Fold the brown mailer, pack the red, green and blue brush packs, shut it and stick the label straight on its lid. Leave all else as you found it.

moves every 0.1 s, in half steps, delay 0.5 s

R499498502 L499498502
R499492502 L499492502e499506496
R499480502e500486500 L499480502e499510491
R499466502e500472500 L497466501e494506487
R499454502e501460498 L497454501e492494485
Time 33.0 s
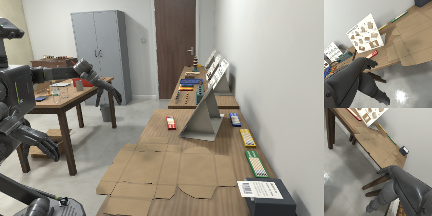C519 R382605431500600500599500516096t515488623i521606624m504606625r487607622l472604602e299601402 L424584529500600500401500484096t515512623i521394624m504394625r487393622l472396602e375551600

R499444502e502452494 L499444502e491486482
R499442502e504450493 L499444502e491482482
R499444502e502450494 L499448502e492478485
R499452502e499454497 L499454502e492476487
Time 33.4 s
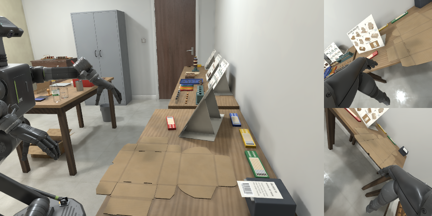C519 R382602431500600500599500516096t515488623i521606624m504606625r487607622l472604602e300599402 L424581529500600500401500484096t515512623i521394624m504394625r487393622l472396602e375552599

R499456502e498458499 L501458503e494478487
R499458502e498458499 L501460503e494480487
R501458503e497460501 L499462502e494482485
R501460503e497460503 L499460502e493484483
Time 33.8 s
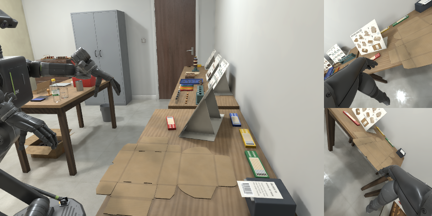C519 R382591431500600500599500516096t515488623i521606624m504606625r487607622l472604602e301589401 L424570529500600500401500484096t515512623i521394624m504394625r487393622l472396602e373549596

R499468502e490462505 L499468502e493490483
R499480502e492476506 L499482502e493506483
L499494502e496512488
R499498502 Le499510491
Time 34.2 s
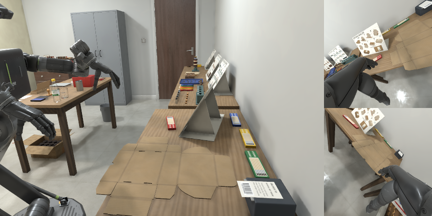C519 R382582431500600500599500516096t515488623i521606624m504606625r487607622l472604602e301580400 L424561529500600500401500484096t515512623i521394624m504394625r487393622l472396602e372544593

hold
hold
hold
B503499497
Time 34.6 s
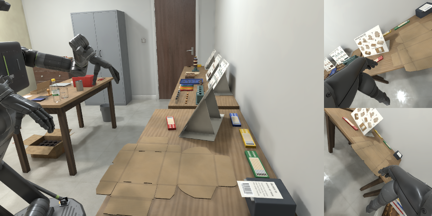C519 R382576431500600500599500516096t515488623i521606624m504606625r487607622l472604602e300572401 L424556529500600500401500484096t515512623i521394624m504394625r487393622l472396602e370542590

B511497488
B523493476
B534489464
B544485454
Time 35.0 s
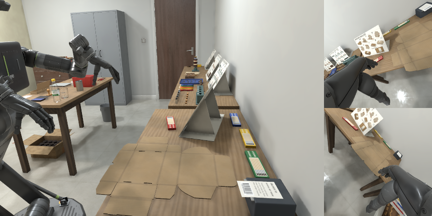C519 R382576431500600500599500516096t515488623i521606624m504606625r487607622l472604602e300572401 L424556529500600500401500484096t515512623i521394624m504394625r487393622l472396602e370544589

B551483447
B556481442
B557480440
B555480442
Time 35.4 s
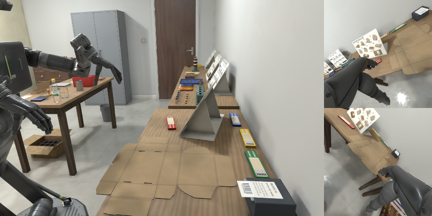C519 R383576426500600500599499511096t515488623i521606624m504606625r487607622l472604602e301572401 L430555522501600500401501489096t515512623i521394624m504394625r487393622l472396602e378544585

B551482446
B545485453
B536489462
B525492473
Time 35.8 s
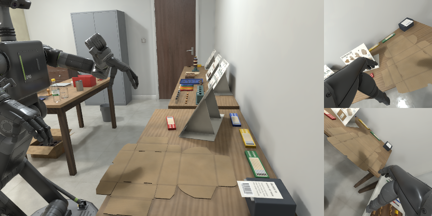C519 R392576408500600500600500495096t515488623i521606624m504606625r487607622l472604602e305572397 L455556495500600500400500505096t515512623i521394624m504394625r487393622l472396602e409544568

B513496486
hold
hold
hold
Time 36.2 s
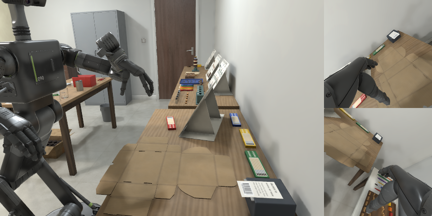C519 R396577390500600501598500479096t515488623i521606624m504606625r487607622l472604602e308572394 L472556466500600501402500521096t515512623i521394624m504394625r487393622l472396602e440544544

hold
hold
hold
hold
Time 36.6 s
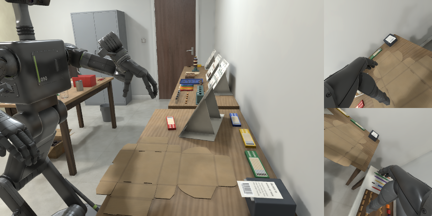C519 R396576386500600500597500475096t515488623i521606624m504606625r487607622l472604602e308572393 L474556459500600500403500525096t515512623i521394624m504394625r487393622l472396602e448544536

hold
hold
Lt505497501i500497499m500499500
Lt534476501i501487494m500492499r500497499
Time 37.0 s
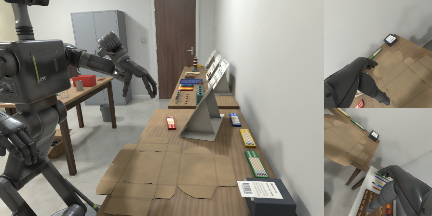C519 R396576386500600500597500475096t515488623i521606624m504606625r487607622l472604602e309572392 L474556459500600500403500525096t515512623i521394624m504394625r487393622l472396602e448544536

Lt557446489i503478488m500478495r499488496l498496497
Lt552420469i505469477m500465486r497476488l494493495
Lt514413454i504475480m500469484r496473484l491487489
Lt484435462m500481487r497481487l491485486
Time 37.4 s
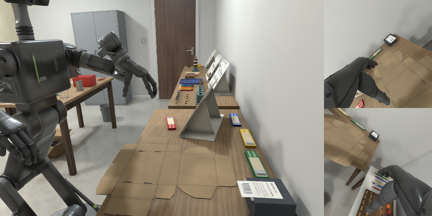C519 R396576387500600500597500475096t515488623i521606624m504606625r487607622l472604602e309572392 L474556459500600500403500525096t515512623i521394624m504394625r487393622l472396602e448544536

Li501494494m501490491r498490492l494489489
Lt490489494i501499499
Lt497498499i499518511m500507505r500502501l498498497
Lt502502502i498542514m500533515r501520510l500507504
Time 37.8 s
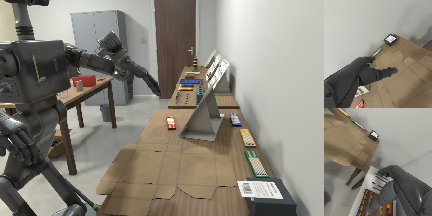C519 R396576386500600500597500475096t515488623i521606624m504606625r487607622l472604602e309572392 L474556459500600500403500525066t579447605i525368609m504364616r486375614l469393600e448544536

Lt505505503i497551505m500554510r503543510l504525509
Lt504504503i498538495m500548499r503552500l506541503
Lm500529494r502538492l505538494
Lt502502501i500506497
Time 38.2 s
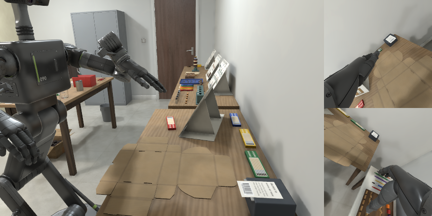C519 R396576386500600500597500475096t515488623i521606624m504606625r487607622l472604602e309572392 L474556459500600500403500525029t560399576i526359600m505350605r483360603l462382591e448544536

Lt501501500i500504497m500507497
Ll501502498
R527506507t500503501i500499500m500499500r500498500l500499501 L508516520501500498500r500501500l501501499e506496525
R577520517501498503500t500510503i500495502m500497501 L523550552502498492500e514494574
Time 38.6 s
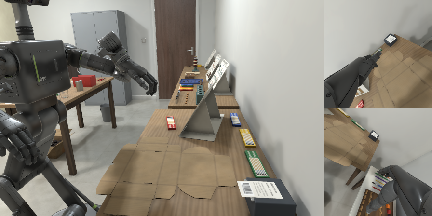C519 R396576386500600500597500475096t515488623i521606624m504606625r487607622l472604602e309572392 L474556459500600500403500525000t563403579i523414608m505407615r486411611l467417599e448544536

R614530525501496503500t500504501i500498501m500498500 L535576579502496488500e509510602
R625534529501496503500t500498500i500501500e599474442 L539586586502496488500e495530597
R627538529501496503500e613494463 L539590586504496489500
R630540528502496501500i500501500e623518490 L538590584504498489500
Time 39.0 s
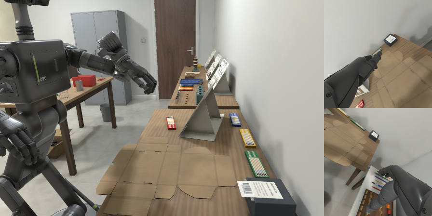C519 R396576387500600500597500475096t515488623i521606624m504606625r487607622l472604602e309572392 L474556459500600500403500525000t564404579i523420605m505416611r487421606l468431591e448544536

R630544526502496501500e625536516 L535592585502498488500e467552582
R628546527502494501500e623540534 L533594585502496486500
R625546530502494501500 L533594580502496486500
R619550529503496499500 L530592575504496489500
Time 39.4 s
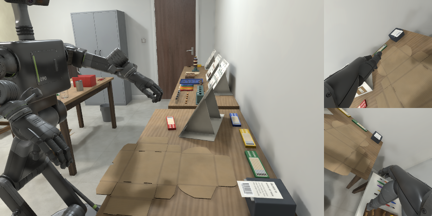C519 R419584391497600501597503478096t515491624i521604625m504604625r488605622l472603603e324567380 L482572475508600503403508522000t565404579i523420605m505416611r487422606l468431591e449546554

R610552525503496499500 L528590568504496489500
R598556524500496500500 L523588558502498488500
R582560520500496500500 L518586548501498490500e473524525
R560566516 L513580536501498490500e480524510
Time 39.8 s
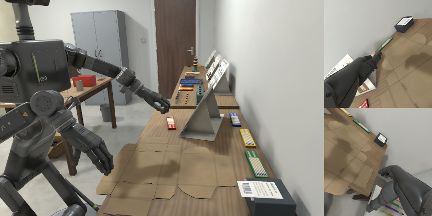C519 R446594396494600503598506481096t515489624i521604625m504604625r488605622l472603603e351572382 L490592493518598505403516520000t565404579i523420605m505416611r487422606l468431591e443556571

R537556510501498498500 L506562521501498492500e485522501
R515530507 L499530508501498496500
L497504501
hold
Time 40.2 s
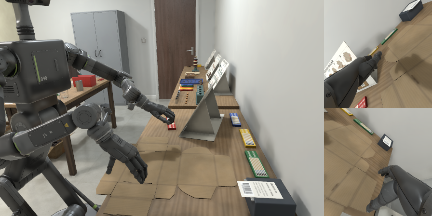C519 R469606401492600504598508484096t515489624i521604625m504604625r488605622l472603603e371576392 L496612506525596508405523519000t565404579i523420605m505416611r487422606l468431591e435563582

hold
hold
hold
R499496502 L500496500
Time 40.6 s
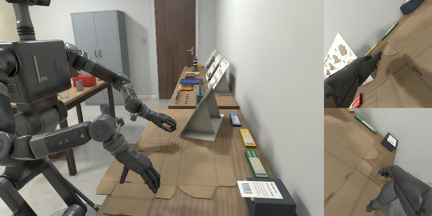C519 R476615402493600504599508486096t515489624i521604625m504604625r488605622l472603603e378577397 L498622510529595509405527518000t565404579i523420605m505416611r487422606l468431591e432567583

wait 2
L497496501
hold
R497500501 L499500502
R499520504 L499520504
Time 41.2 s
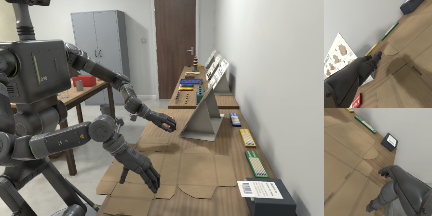C519 R476615402493600504599508486096t515489624i521604625m504604625r488605622l472603603e378578397 L498622510529595509405527518000t565404579i523420605m505416611r487422606l468431591e432567583

R501544504 L499544504
R502556507 L501556504
R503556505 L502556507
R499546504 L499546504
R494532504 L494532500
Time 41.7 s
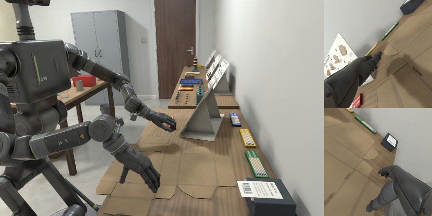C519 R476615403493600504599508486096t515489624i521604625m504604625r488605622l472603603e378578397 L498622510529595509405527518000t565404579i523420605m505416611r487422606l468431591e432567583

R488518511 L487516496e498506493
R480506515 L477506493e499502497
R471502518 L470502496
R465500518 L465502505
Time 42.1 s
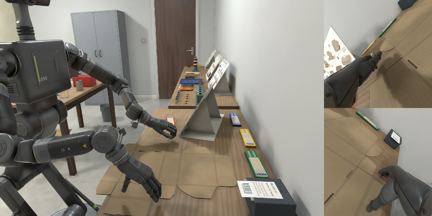C519 R476626403493600504599508486096t515489624i521604625m504604625r488605622l472603603e378580400 L498633511529595509405527518000t565404579i523420605m505416611r487422606l468431591e430571581

R462500521 L461500515
R459500522 L460500520m501501500
R458500520 L461500523
R458500520m501498500 L462500521
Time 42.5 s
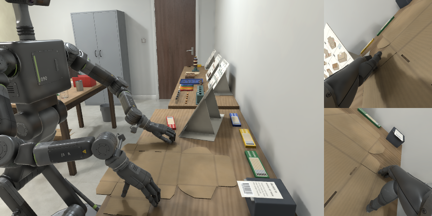C519 R475630405493600504599507486096t515489624i521604625m504605625r488605622l472603603e375582402 L496638510529595509405527518000t565404579i523420605m504416611r487422606l468431591e429573580

R462500519501500503500m501497501 L465500518m500501501
R467500517 L470500515
R479500508m500497501 L482500511
Lm500502500
